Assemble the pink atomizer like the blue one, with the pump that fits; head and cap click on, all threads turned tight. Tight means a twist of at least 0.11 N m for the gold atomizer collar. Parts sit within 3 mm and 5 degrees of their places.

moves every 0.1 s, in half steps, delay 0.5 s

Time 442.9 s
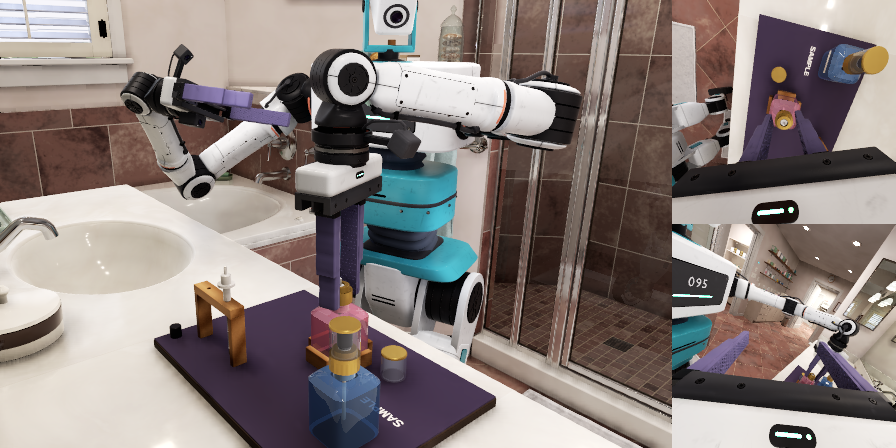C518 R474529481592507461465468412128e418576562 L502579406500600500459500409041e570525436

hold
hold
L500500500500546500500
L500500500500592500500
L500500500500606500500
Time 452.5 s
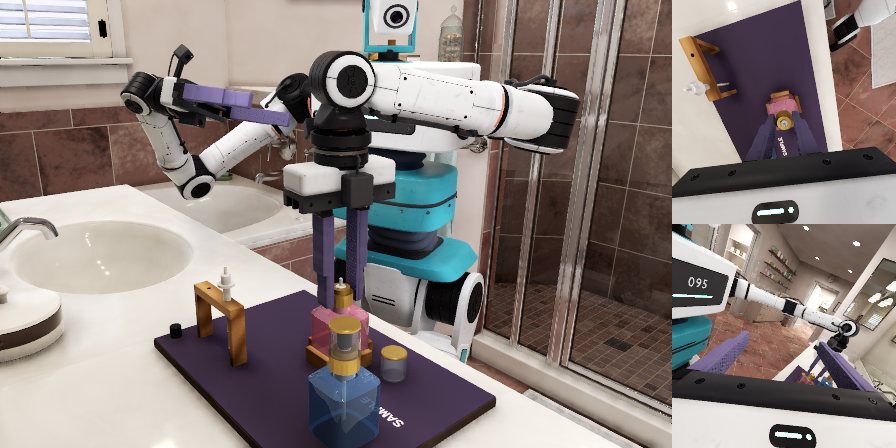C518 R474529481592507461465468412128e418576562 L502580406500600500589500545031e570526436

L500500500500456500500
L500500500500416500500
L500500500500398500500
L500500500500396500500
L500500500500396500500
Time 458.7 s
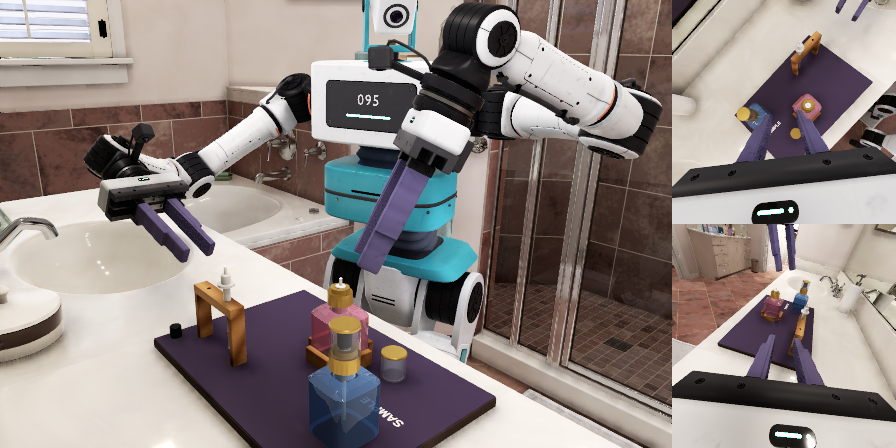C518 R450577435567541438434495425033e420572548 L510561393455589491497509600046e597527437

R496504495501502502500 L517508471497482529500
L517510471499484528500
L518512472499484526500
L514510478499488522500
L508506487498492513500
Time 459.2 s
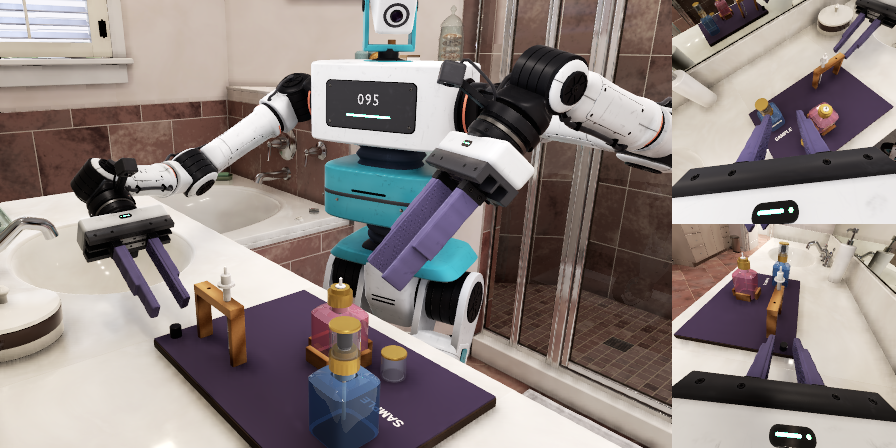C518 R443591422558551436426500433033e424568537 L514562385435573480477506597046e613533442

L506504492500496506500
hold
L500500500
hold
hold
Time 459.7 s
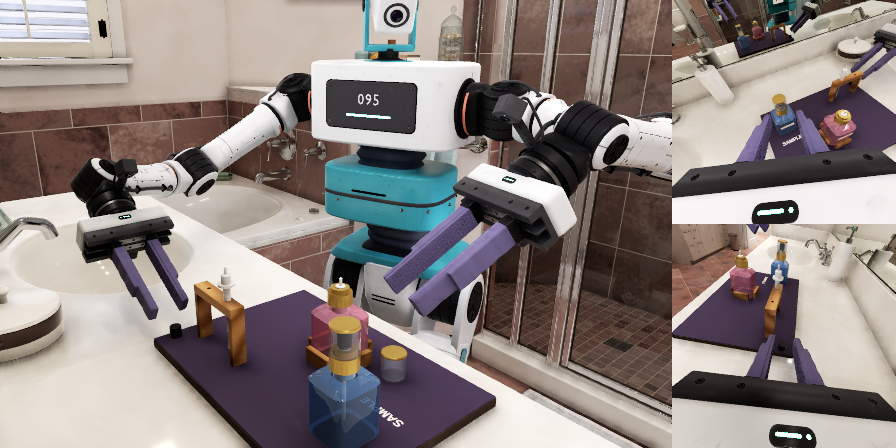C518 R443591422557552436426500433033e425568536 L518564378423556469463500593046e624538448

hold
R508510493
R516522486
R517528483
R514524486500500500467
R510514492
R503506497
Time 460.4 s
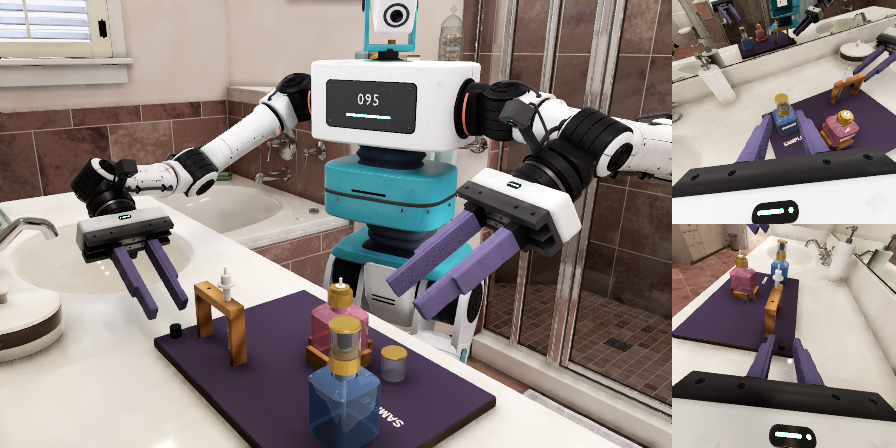C518 R443591422557552436426500433033e425568536 L518565377423555469462500593046e625538449

hold
hold
hold
hold
R489482510
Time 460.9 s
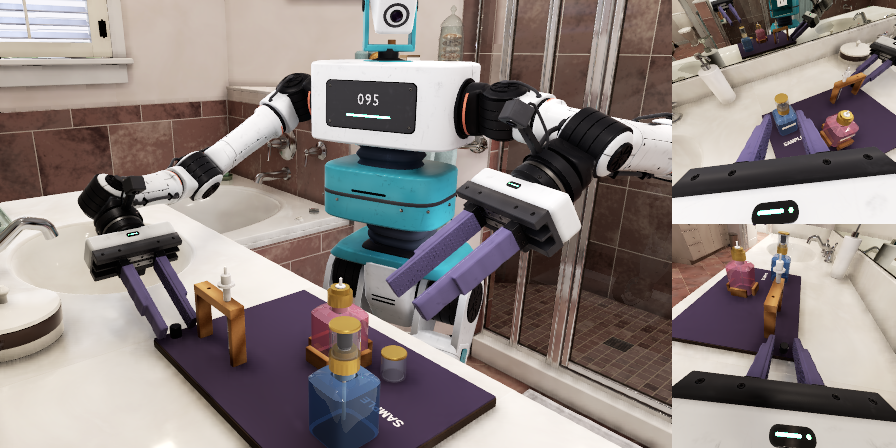C518 R447597419557552436426500433025e428569534 L518565377423555469462500593046e625538449

R478458523
R477428525e476484517
R486410520500500500500e477476508
R512406504500502500500e484472497
R541414490500504500500
R573442478
R594470471499502498500
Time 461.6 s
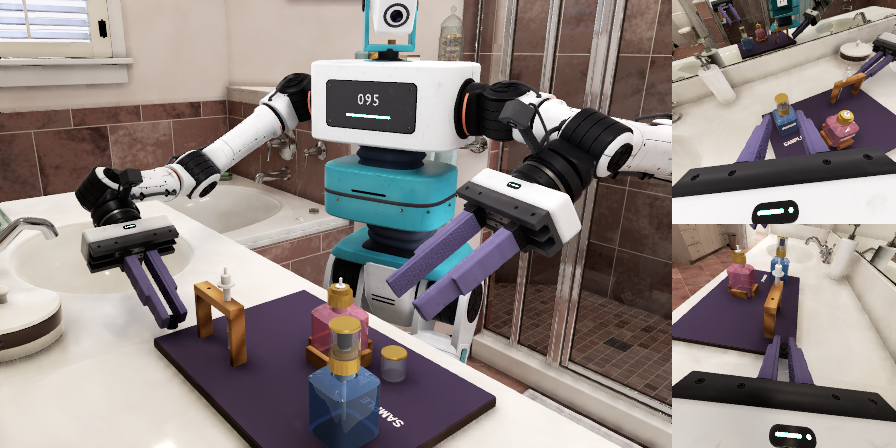C518 R445592421557552436425500434015e425568536 L518565377423555469462500593046e625538449

R601484468499502498500
R601488468500502500500
R601490468500504500500
R603490468
R604490470e547498458
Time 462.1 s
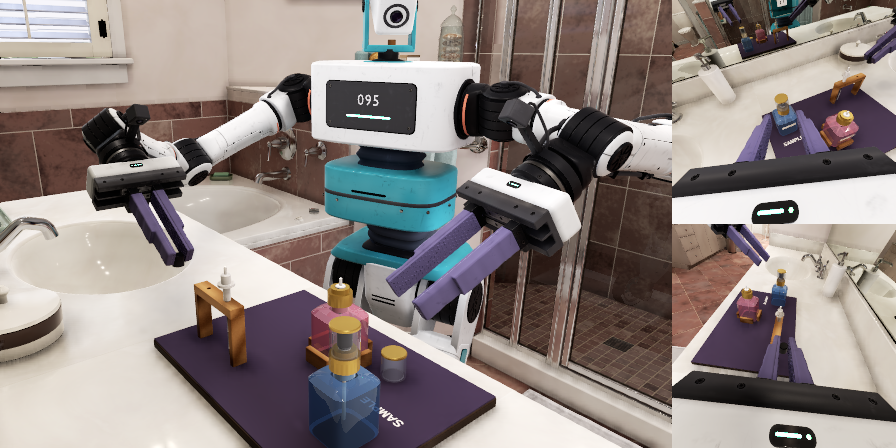C518 R451570421555552435424500435015e423562534 L518565377423555469462500593046e625539449

R600490471500502500500
R590492472500504500500
R577494477
R552500484
R528508490
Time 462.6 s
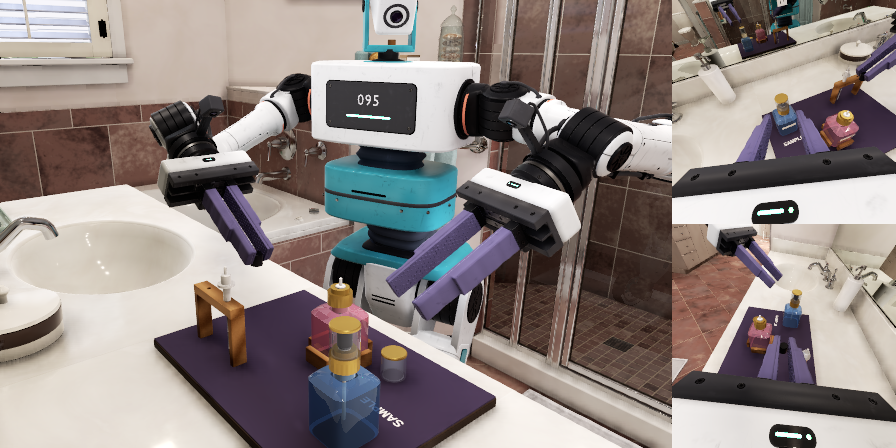C518 R480567412554552434422500437015e431561525 L518565377423555469462500593046e625539449

R511508496499502498500
hold
hold
hold
hold
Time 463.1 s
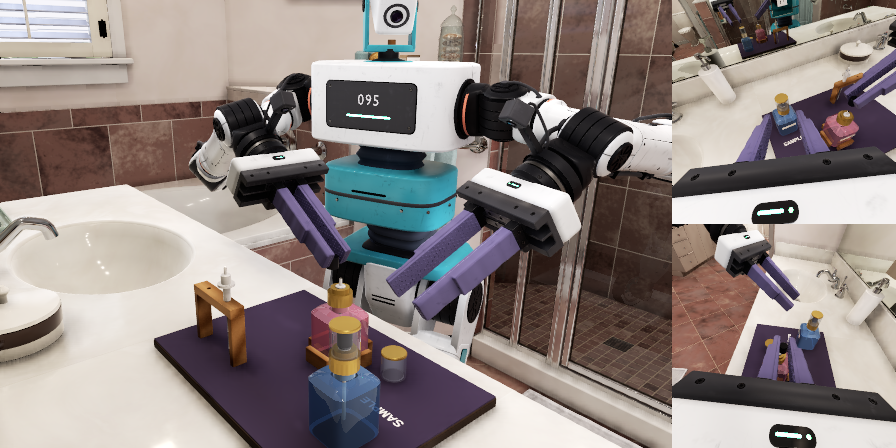C518 R502565405552552433421500438015e443559515 L519565377423555469462500593046e625539449

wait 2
R500510500
R499522503501500502500
R499530503503500503500
R499534503506500504500
R497546503508500506500
R495558504511500507500
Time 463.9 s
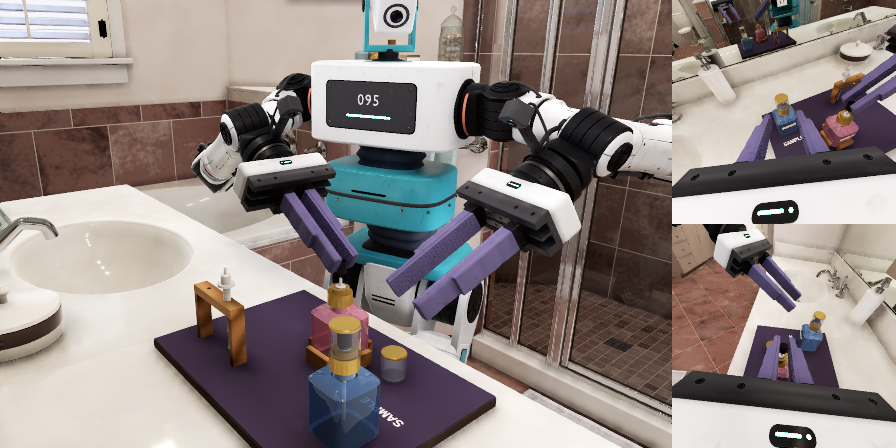C518 R504566405552552432421501439015e443560515 L518565377423555469462500593046e625539449

R495560504
R493544505
R495530504510500503500
R497512503507500502500
R496498501504500501500
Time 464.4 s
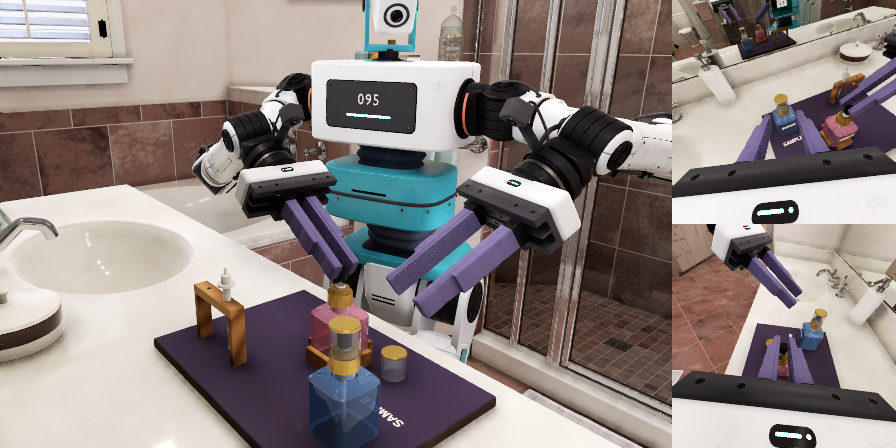C518 R504569405552551431421499439015e443562516 L519564377423555469462500593046e625538449

R498488501502500499500
R500486500499500498500
R500486500
hold
hold
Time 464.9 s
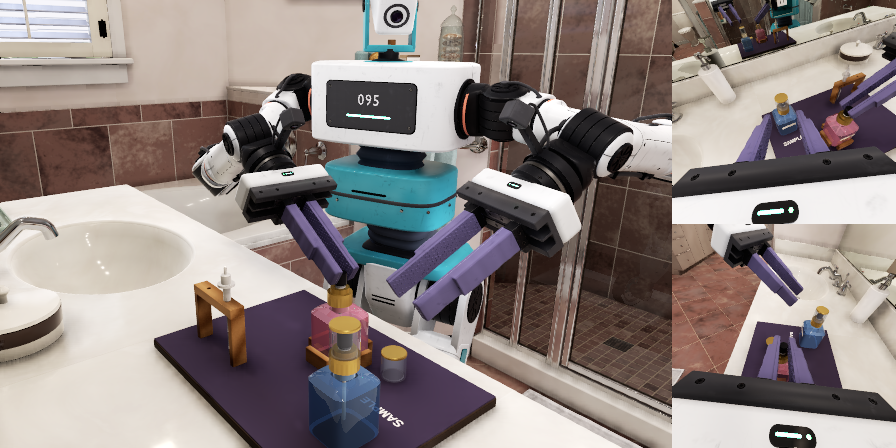C518 R504571405552552432421499439015e443562516 L519565377423555469462500593046e625539449

hold
R500504500500500500500
R500508500503500501516
R500506500
R500500500
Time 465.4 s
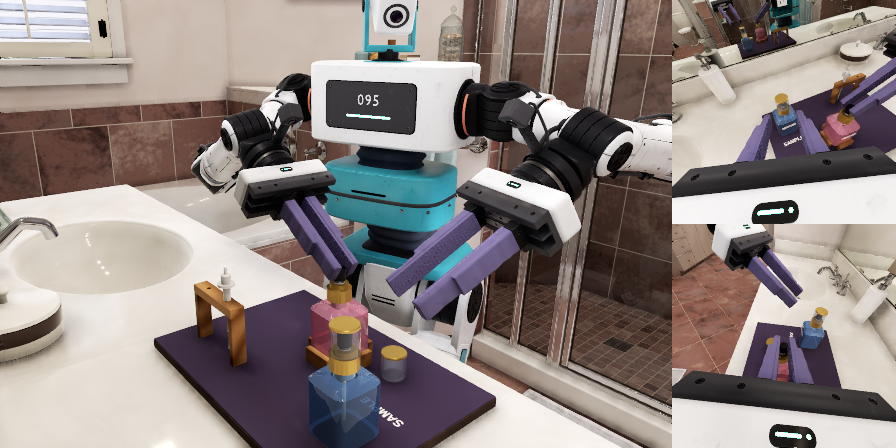C518 R503569405552553433421500439015e443561516 L518565377423555469462500593046e625539449

hold
R499502503 L501502502
R488492515 L501512510500506500500
R475480530 L503524520500514500500
R455478546500496500500e460508531 L507538531499522498500
R439482556500492500500e453510540 L510550539499528498500
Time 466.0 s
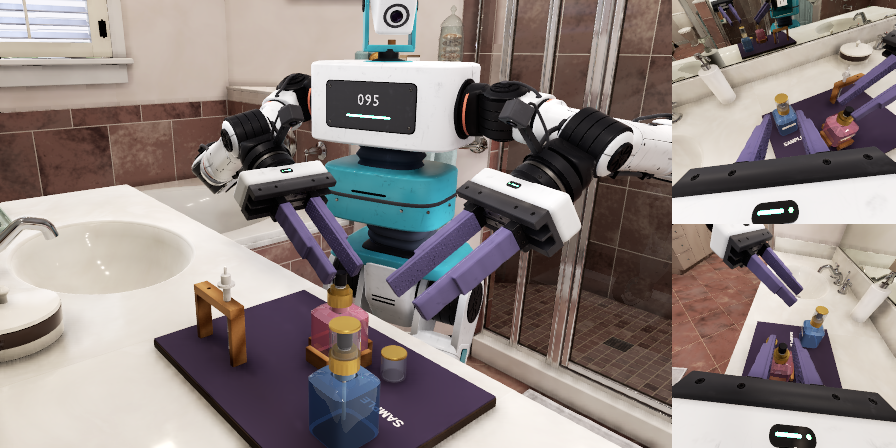C518 R504570405552553433421501439031e443561515 L518565377423555469462500593046e625539449

R429490557501488502500e450508543 L510554545499532498500
R430496554501486502500 L510554547501532497500
R444500541502488499500 L511554543501530497500
R463500528502492499500 L510548539500528500500
R484502514 L507536531500522500500
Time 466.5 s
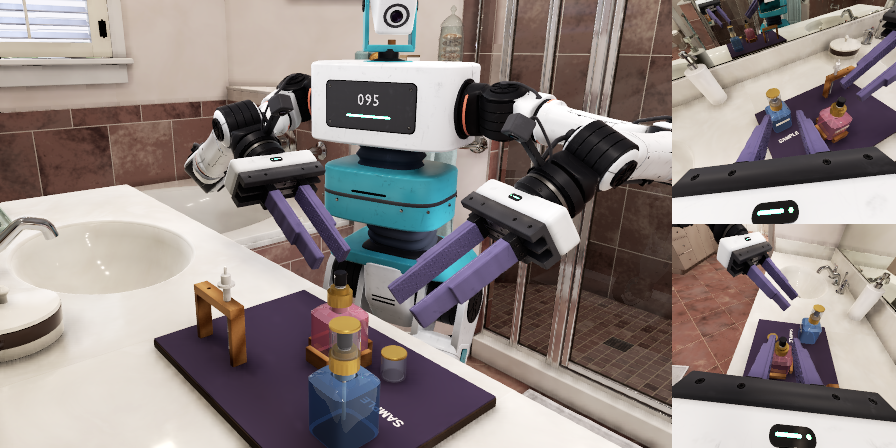C518 R498566411552553434421500438031e438561519 L519570381420556476472500596046e626540450

R495500504 L505526521501516497500
L502514512
L501506504500502500500
hold
hold
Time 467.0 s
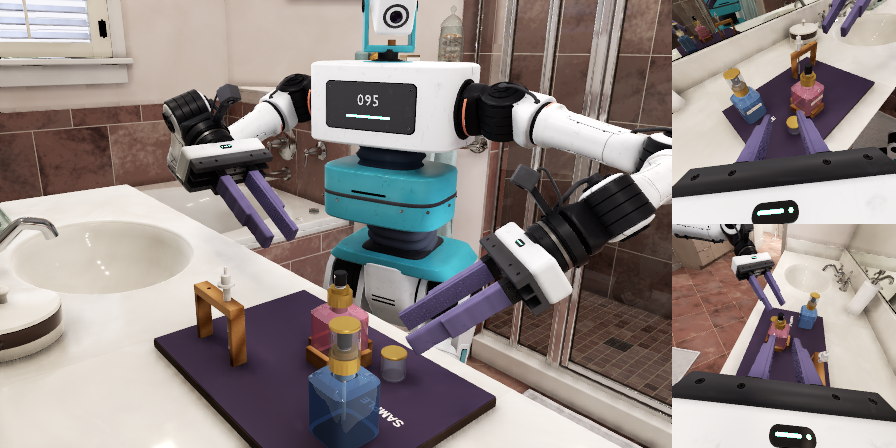C518 R482565423558554439428500431031e427563529 L522584393417556500500500600046e626545451

hold
hold
hold
L492510501
L484520502
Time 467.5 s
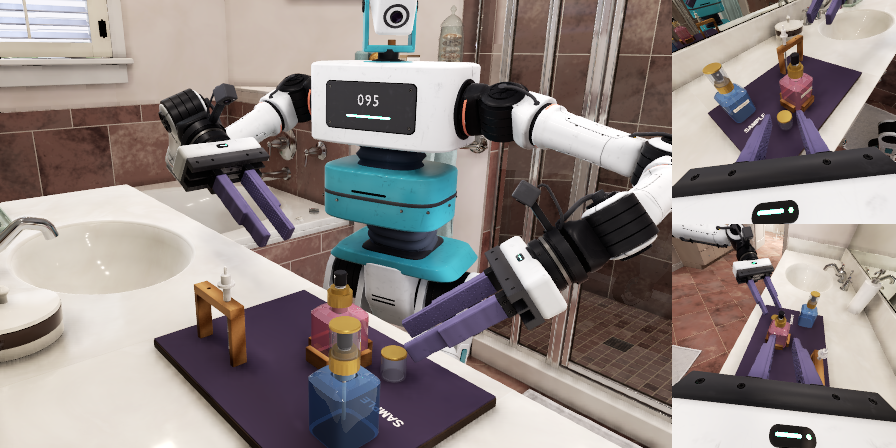C518 R481565424558554439428500431031e427563530 L523588396418557506507500600046e625546451

L479526501
L479526501
L481524500
L485520501500500500460
L490512501500500500460
L496504499500500500460
hold
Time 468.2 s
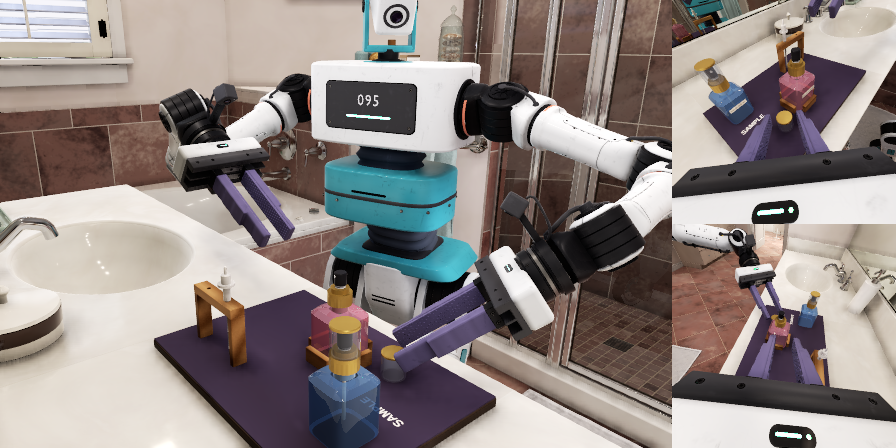C518 R481565424558554439428500431031e427563530 L519592396418557506507500600046e624548450

L500500500500500500466
hold
hold
hold
hold
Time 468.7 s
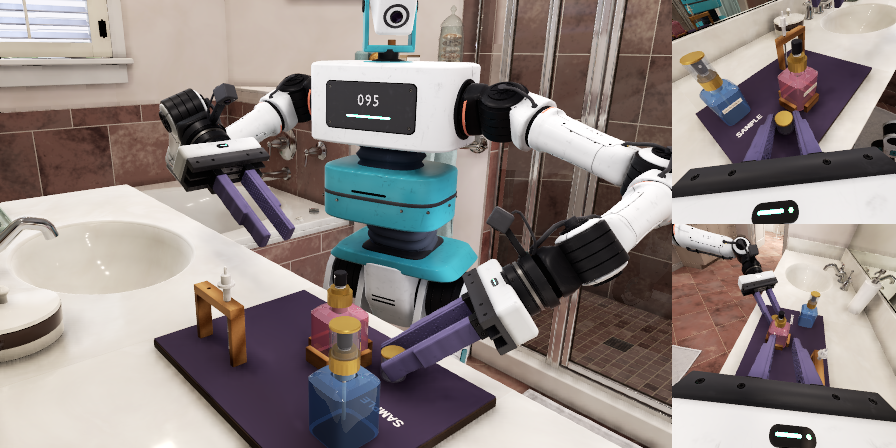C518 R481565424558554439428500431031e427563530 L516596397418557506507500600033e621550449

hold
L500476500500498500500
L499452498500494500500
L501428496499486498500
L499412496500478500500
L495404498500470500500
L484408503500468500500
L462426520500468500500
L444448535503470501500e493476492
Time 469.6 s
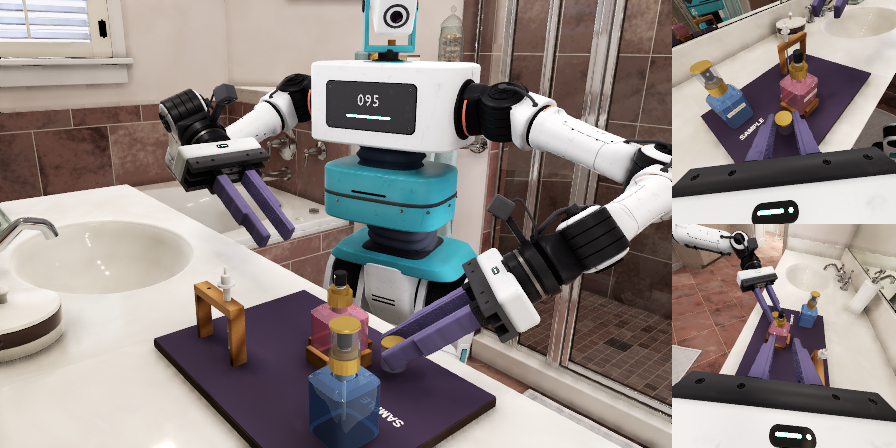C518 R481565424558554439428500431031e427563530 L516591396418557504505500600031e622548449

L439466538501472502500
L446482534501478502500
L463500522501484502500
L480508509501490502500
hold
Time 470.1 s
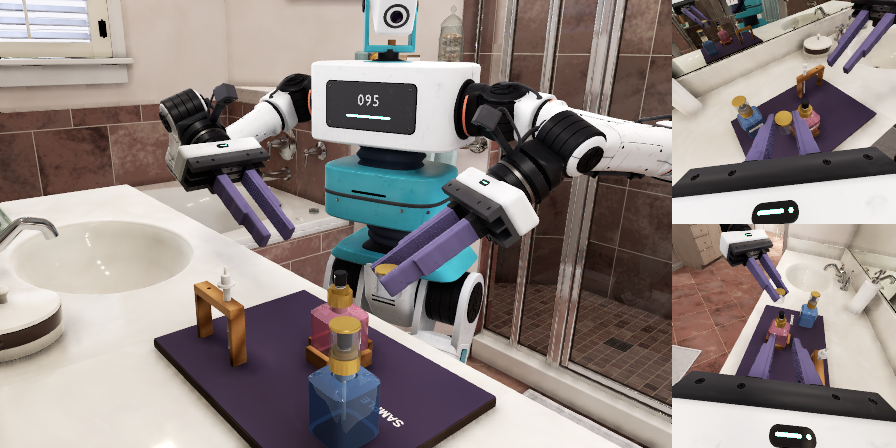C518 R481565424558554439428500431031e427563530 L512567398420558482479501598031e628539451

L499502503502498499500
hold
hold
hold
hold
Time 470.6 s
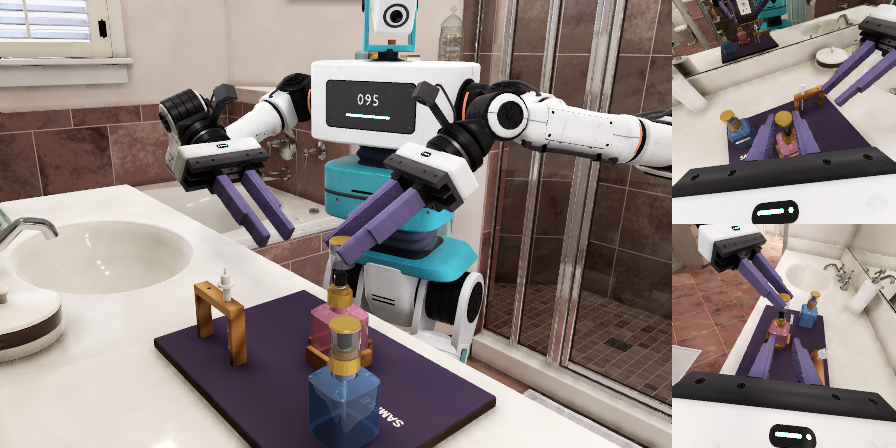C518 R481565424558554439428500431031e427563530 L500563405424557468461500592031e623537448

hold
L500520500
L500538500
L500536500
L500528500
L503528501501500497500
L503530501502500495500
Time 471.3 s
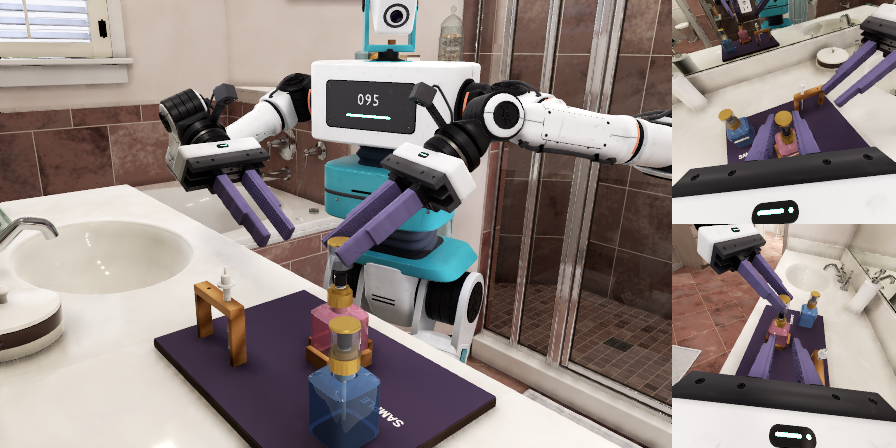C518 R481565424558554439428500431031e427563530 L500563405425557467460500592031e622537447

L504534501502500493500
L504544501505500490500
L504548501
L504544501
L504528501506498492500
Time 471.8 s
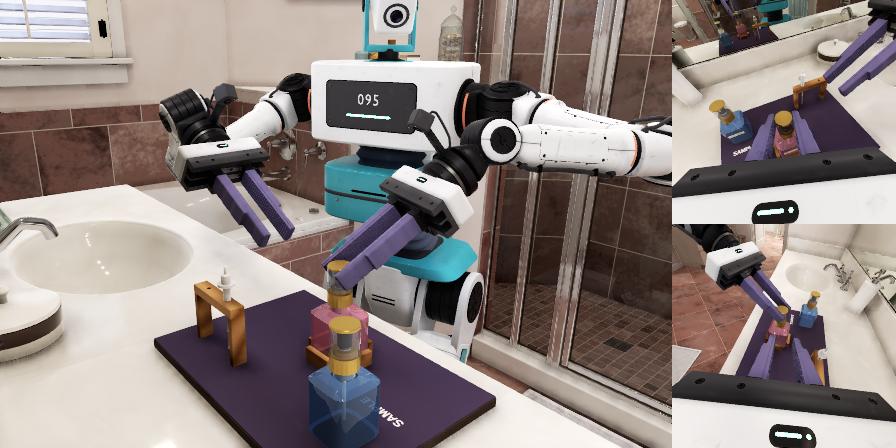C518 R481565424558554439428500431031e427563530 L500572406425557468460500592031e623540448

L502512499502498495500
L502498499501500497500
L499486498
L499484498500500500500
hold
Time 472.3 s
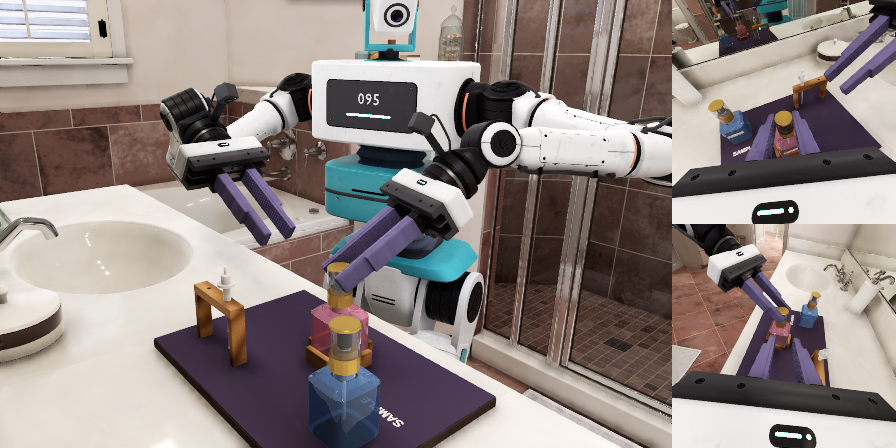C518 R482565424558554439428500431031e427563530 L500572406424557467460500592031e623540448

hold
hold
hold
L501504502
L501512502500500500516
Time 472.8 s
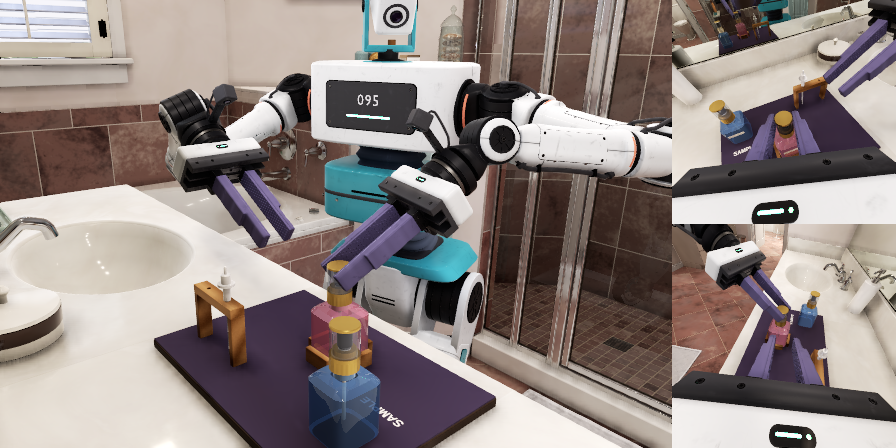C518 R481565424558554439428500431031e427563530 L500571405425558468460500592031e623540448

L500510500
L500502500
hold
hold
hold
L500498500
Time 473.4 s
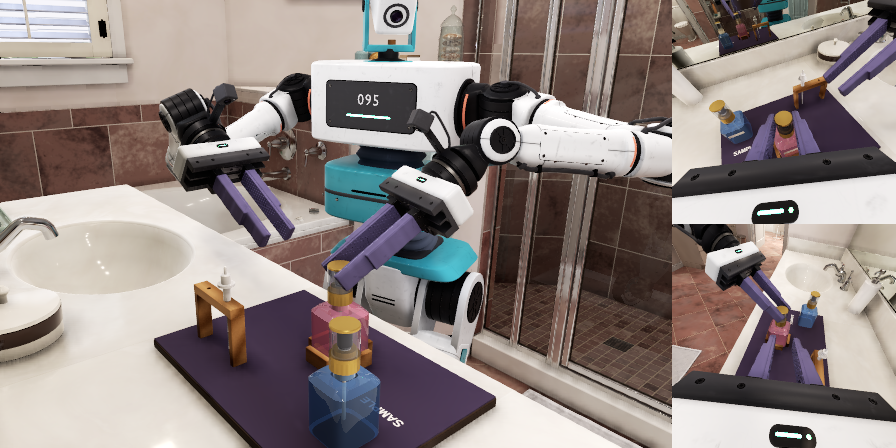C518 R481565424558554439428500431031e427563530 L500572405425557467460500592031e623540448

L500478500
L504452494
L518438472498500501500
L536438447
L549458428501502502500e513480506
L553484417499502503500e508490506
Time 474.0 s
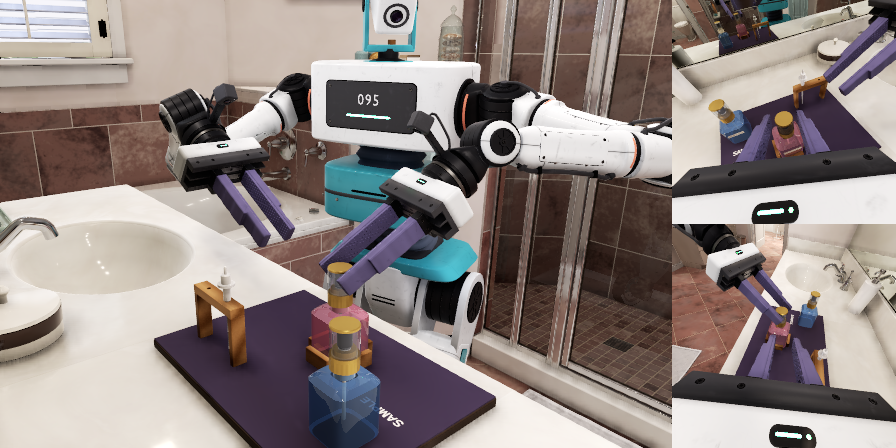C518 R481565424558554439428500431031e427563530 L500572405425557467460500592047e623540448

L552512418499502503500
L548536426499502503500
L537536442
L525528463
L511514483
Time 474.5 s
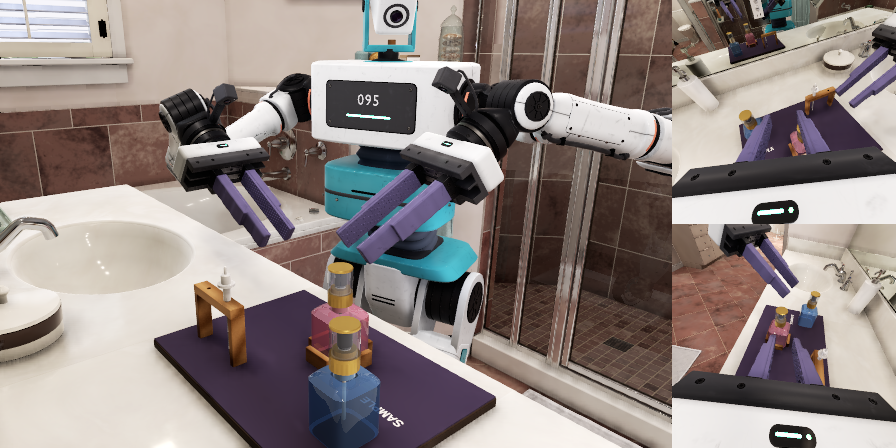C518 R481565424558554439428500431031e427563530 L507558395424557468461500592047e624536449

hold
hold
hold
L500500500
hold
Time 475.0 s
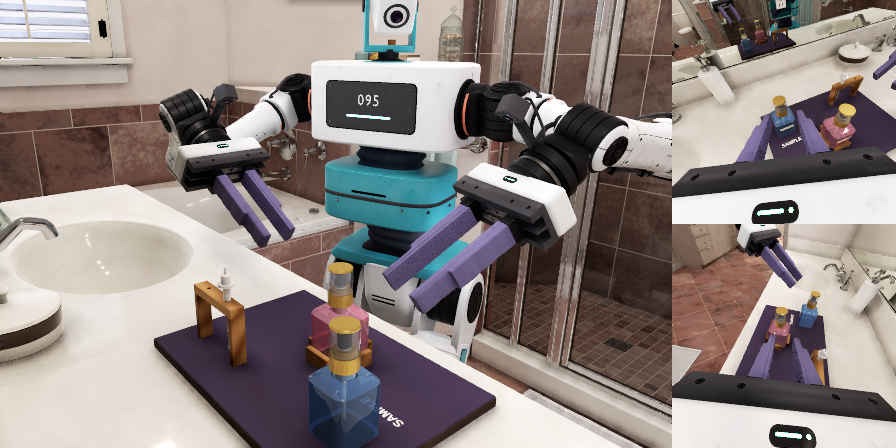C518 R481565424558554439428500431031e427563530 L518564378423555469462500593047e625538449

hold
hold
hold
hold
hold
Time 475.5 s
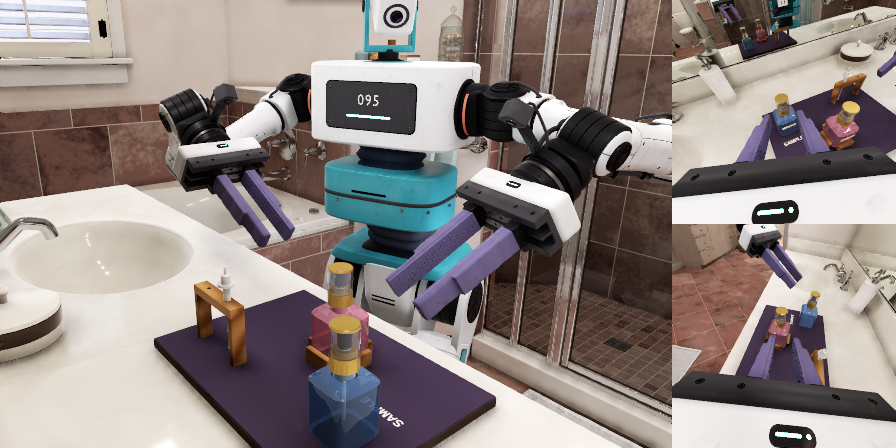C518 R481565424558554439428500431031e427563530 L518565377423555468462500592047e625538449

hold
hold
hold
hold
hold
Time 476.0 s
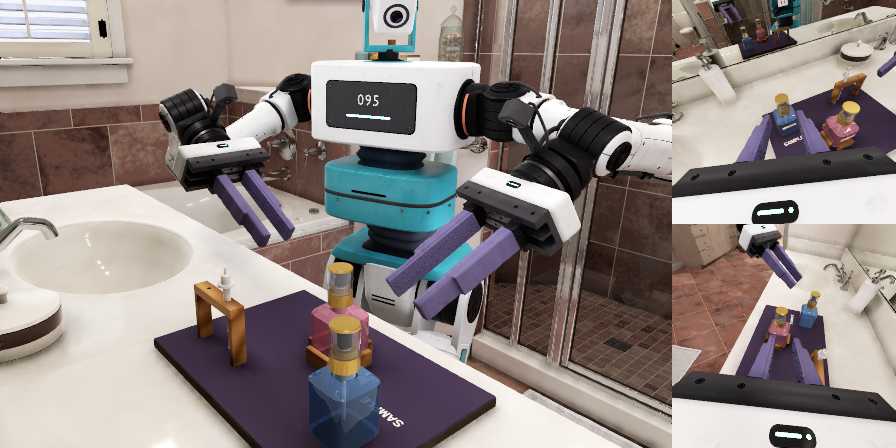C518 R481565424558554439428500431031e427563530 L518565377423555468462500592047e625538449

done
